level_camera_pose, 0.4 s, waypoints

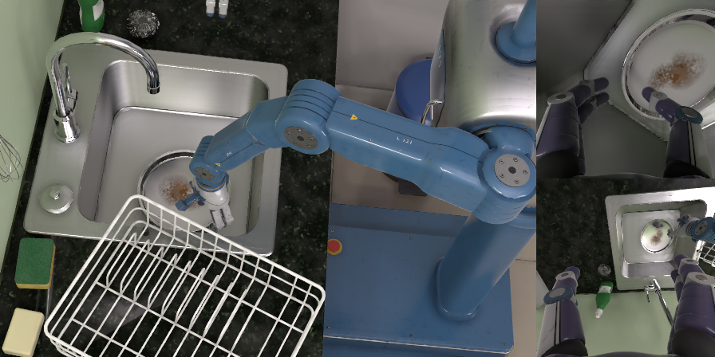R 22 1308 1115, 0 100 0, -9 0 -100, 126, tips 0 -75 146, 12 74 147, -12 74 147. L 20 1750 841, 1 100 0, -58 0 82, 46, tips 0 32 145, 12 -31 147, -12 -31 147. Camera 1842, 7 88 47, 100 -8 0
R506827529500600500491500400126t500500500i500500500m500500500 L505937460501600500442500582046t500500500i500500500m500500500

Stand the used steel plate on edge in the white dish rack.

L505939460500600500442500581046
